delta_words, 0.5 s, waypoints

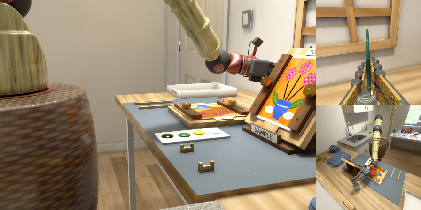R 468 112 986, 99 16 1, 1 0 -100, 8. Base. Camera 270, 0 21 98, 100 1 0

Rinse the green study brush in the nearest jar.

R right 11 down 1 away 6 tipaway 0 close 8 B500500500
